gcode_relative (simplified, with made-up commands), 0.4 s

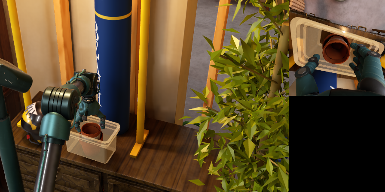R 191 632 175, -1 0 -100, -98 18 1, 96, tips 0 -59 145, 35 43 147, 12 54 147, -12 56 147, -35 47 147. Camera 242 -829 1437, 11 79 -60, 99 -10 4

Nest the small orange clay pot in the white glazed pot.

G91 G1 X-0.2 Y0.0 Z68.0 A0.0 B0.0 C0.0 S99.0
M100 (thumb) 0.0 4.0 0.2
M100 (index) 0.0 6.4 0.3
M100 (middle) 0.0 -0.9 0.2
M100 (ring) 0.0 -3.1 0.1
M100 (little) 0.0 2.3 0.2
